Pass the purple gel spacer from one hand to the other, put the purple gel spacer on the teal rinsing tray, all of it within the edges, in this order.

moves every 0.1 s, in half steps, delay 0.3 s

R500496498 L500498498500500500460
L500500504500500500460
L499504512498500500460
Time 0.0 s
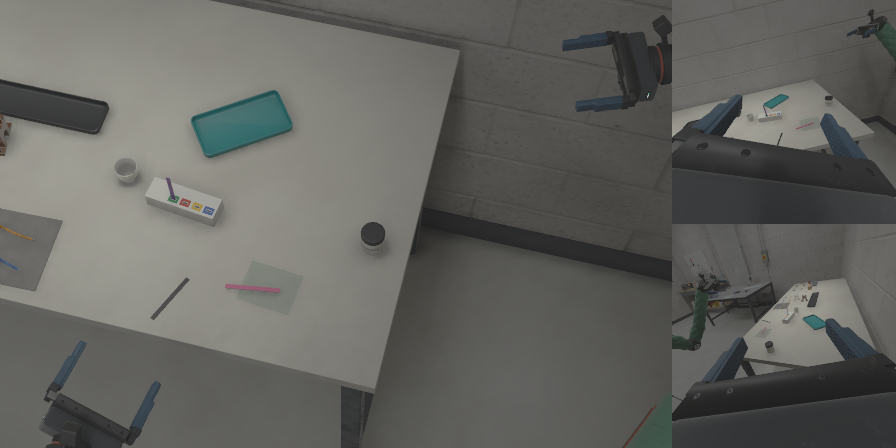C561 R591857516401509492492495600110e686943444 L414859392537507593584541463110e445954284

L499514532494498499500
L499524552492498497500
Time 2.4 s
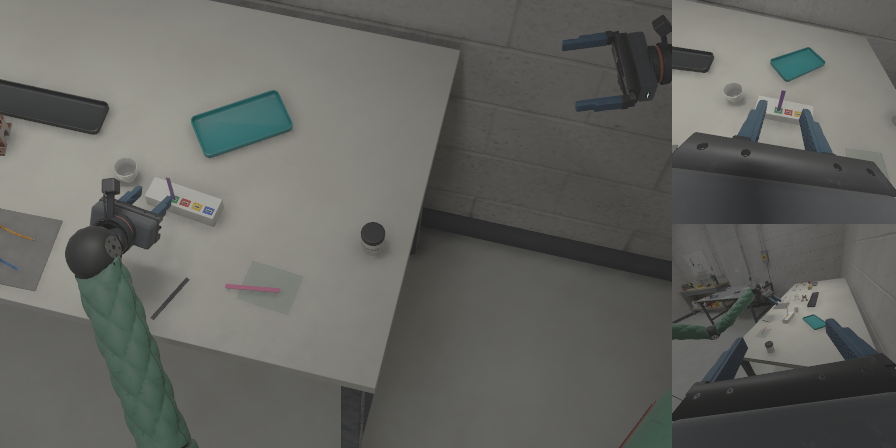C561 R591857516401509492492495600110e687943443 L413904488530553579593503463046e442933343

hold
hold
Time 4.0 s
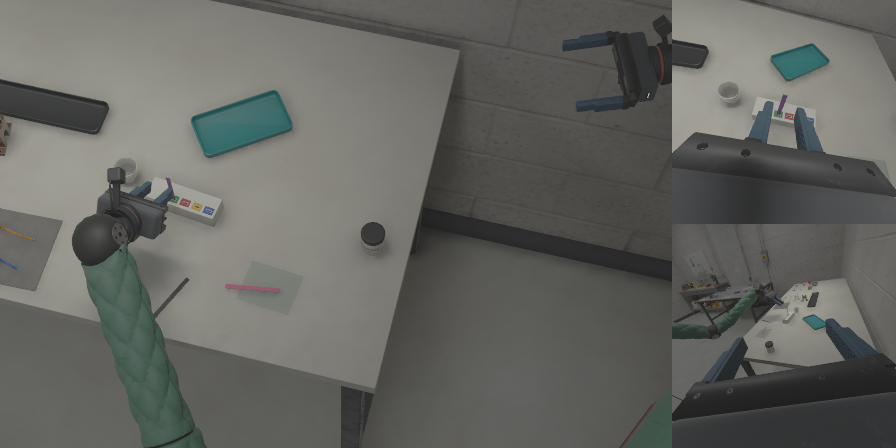C561 R591857516401509492492495600110e687943443 L414908493530557577593500464030e444932347

L508512515502498500500
L505504506
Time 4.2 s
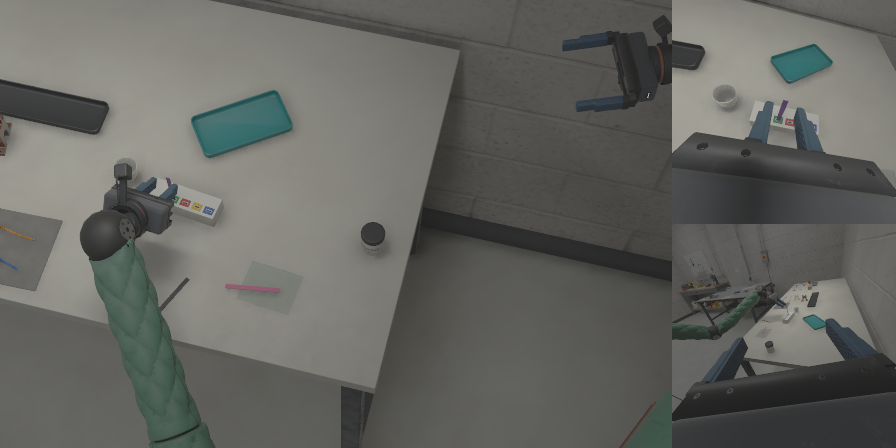C561 R591857516401509492492495600110e687943443 L416912499529556577594500465030e446932350

hold
hold
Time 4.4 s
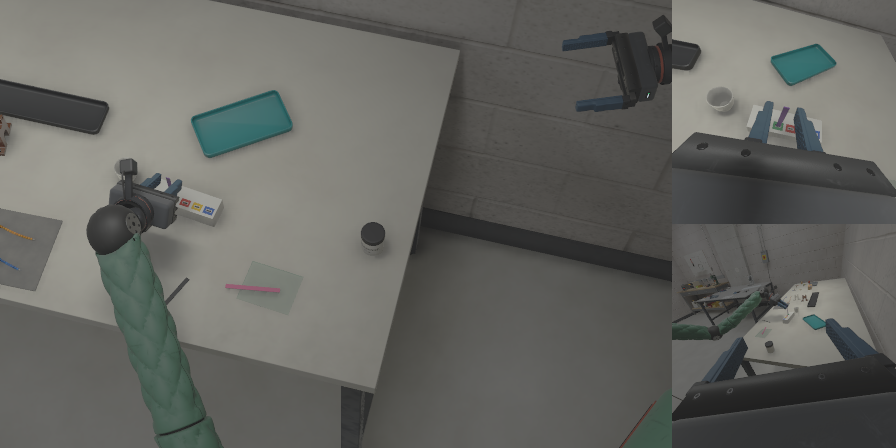C561 R591857516401509492492495600110e687943443 L417914502528557577594500466030e447932352

hold
hold
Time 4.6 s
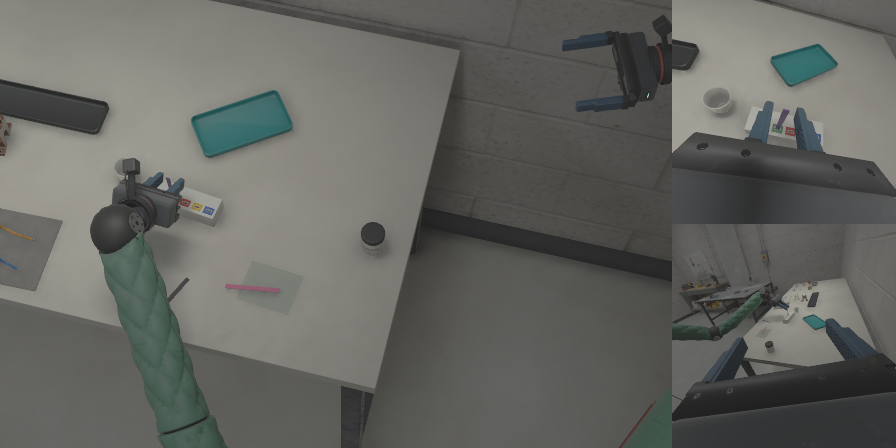C561 R591857516401509492492495600110e687943443 L418915503528556578594500467030e448933353

L500496498500500500470
hold
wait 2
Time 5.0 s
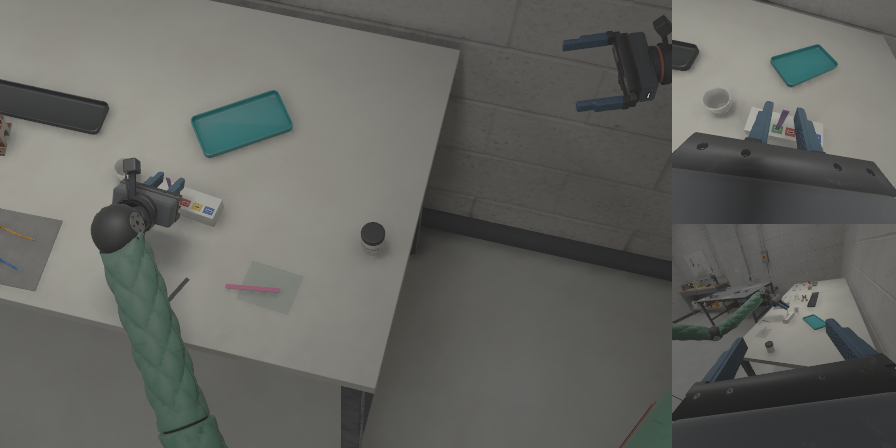C561 R591857516401509492492495600110e687943443 L418915503528556578594500467030e448933353

hold
hold
